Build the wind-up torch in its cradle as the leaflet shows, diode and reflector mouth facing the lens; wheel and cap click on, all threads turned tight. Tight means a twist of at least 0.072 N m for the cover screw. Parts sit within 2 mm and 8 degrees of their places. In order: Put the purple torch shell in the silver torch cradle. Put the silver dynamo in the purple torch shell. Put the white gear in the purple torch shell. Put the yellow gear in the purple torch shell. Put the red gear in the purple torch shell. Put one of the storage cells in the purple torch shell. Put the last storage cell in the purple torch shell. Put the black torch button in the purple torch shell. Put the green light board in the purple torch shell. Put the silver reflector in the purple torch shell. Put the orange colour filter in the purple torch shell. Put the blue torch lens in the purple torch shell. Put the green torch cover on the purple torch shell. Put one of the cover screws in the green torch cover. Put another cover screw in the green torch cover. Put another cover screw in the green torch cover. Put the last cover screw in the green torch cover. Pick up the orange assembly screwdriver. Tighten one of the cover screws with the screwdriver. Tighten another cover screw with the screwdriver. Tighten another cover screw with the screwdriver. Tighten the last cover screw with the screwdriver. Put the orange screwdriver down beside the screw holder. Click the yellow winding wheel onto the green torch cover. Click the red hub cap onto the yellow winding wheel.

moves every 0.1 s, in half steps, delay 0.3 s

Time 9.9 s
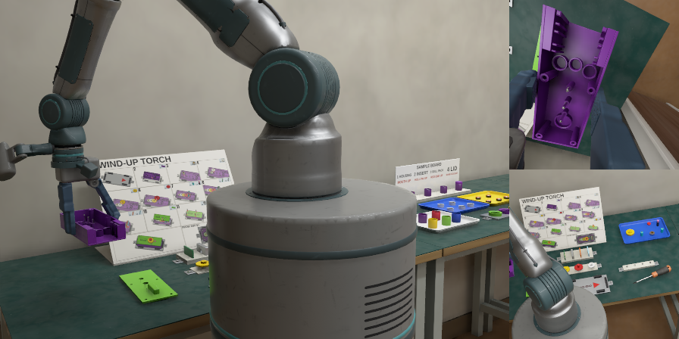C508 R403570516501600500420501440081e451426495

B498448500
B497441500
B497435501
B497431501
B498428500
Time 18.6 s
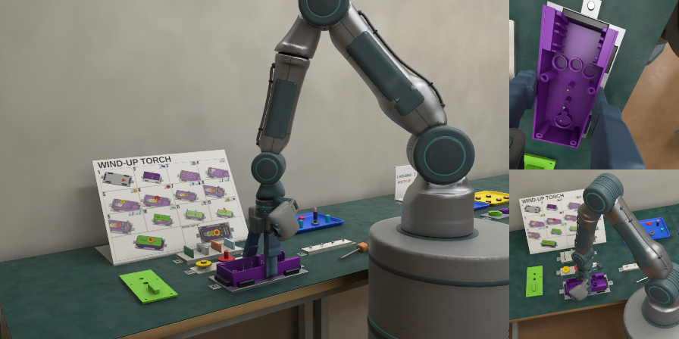C508 R508605540500600500554500416081e540451536

R502498500500500500503
R504498501
hold
R504496499
R502482500
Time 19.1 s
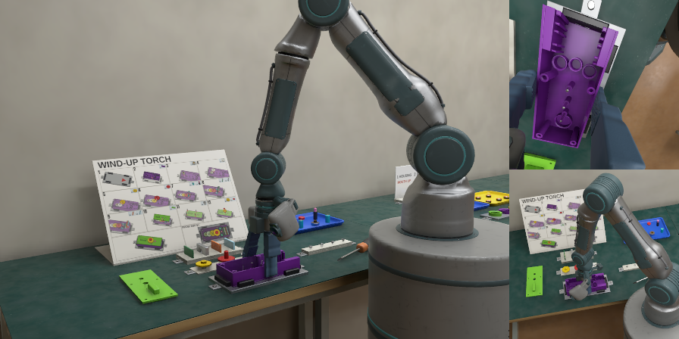C508 R508605540500600500554500416088e540451536

R502464500
R504454499
R504454499
R502468500
R500484500
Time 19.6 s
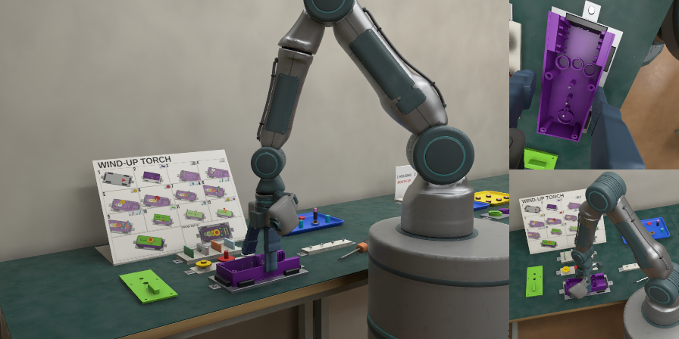C508 R508600540500600500554500416084e543448535

R502496500
hold
R504498501500500500465
R515490527
R527480559
R539478591500502498500
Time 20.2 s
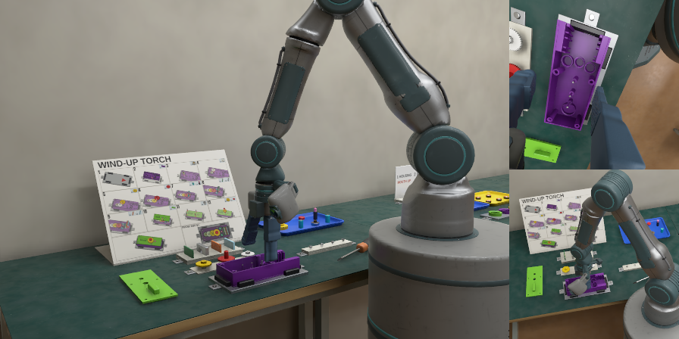C508 R508595540500600500554500416084e548445535

R544484605
R546490612
R546492614
R546492614501502498500
R548494614
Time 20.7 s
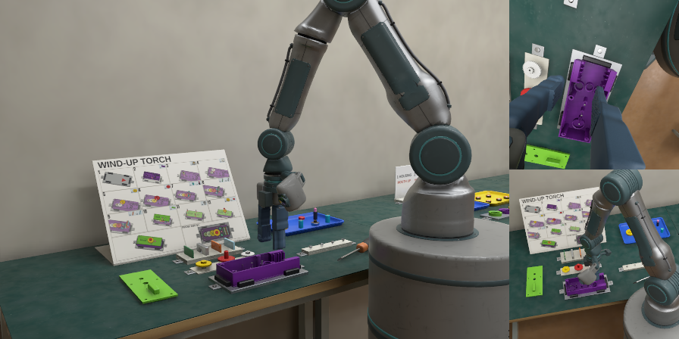C508 R514592556500600499553499415049e554443543

R548496614501502498500
R546496614
R546498614501502498500
R546500614501502498500
R546500614501502498500
